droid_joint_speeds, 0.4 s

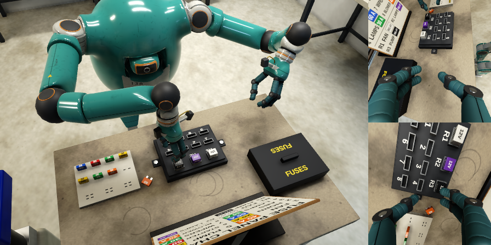R joints 109 41 -63 90 -91 98 -126, 520 -27 97, 6 1 -100, 95 31 6, 41, tips 0 -30 145, 12 28 147, -12 28 147. L joints 43 68 17 111 -80 97 -140, 466 303 152, 28 -56 -78, -96 -10 -27, 32, tips 0 25 145, 12 -24 147, -12 -24 147. Torso joints 414. Base. Camera 948 -156 814, -57 23 -79, 35 94 1

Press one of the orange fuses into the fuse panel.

[-0.11, 0.31, 0.04, -0.05, 0.06, 0.04, -1.09, 0.67, 0.000, 0.005, 0.002, 0.000, -0.003, 0.000, 0.000, -0.003, 0.000, 0.00, 0.00, 0.00, 0.00, 0.00, 0.00, 0.00, 0.74, 0.000, 0.000, 0.000, 0.000, 0.000, 0.000, 0.000, 0.000, 0.000, 0.000, 0.000, 0.000, 0.000]
